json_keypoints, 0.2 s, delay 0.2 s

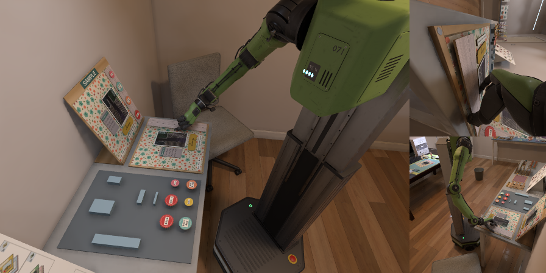R 253 -530 14, 65 -48 -59, 60 80 0, 35, tips 14 12 125, 15 81 126, 7 44 66, -10 41 59. Base. Camera 596 262 761, -39 -61 -69, -86 51 4
{"arm": {"points": [175.3, -471.7, 84.1, 236.5, -552.1, 13.6, 269.6, -507.7, 13.5], "thumb": [14.4, 11.8, 124.6], "index": [15.5, 80.9, 125.7], "middle": [6.6, 43.6, 66.2], "ring": [-9.7, 41.4, 59.1]}, "base": [0.0, 0.0, 0.000]}

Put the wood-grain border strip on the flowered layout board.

{"arm": {"points": [175.4, -471.7, 83.8, 235.5, -553.5, 13.4, 270.6, -506.8, 13.3], "thumb": [13.8, 9.0, 124.6], "index": [15.3, 82.9, 125.8], "middle": [6.6, 43.6, 66.7], "ring": [-9.7, 41.5, 59.0]}}
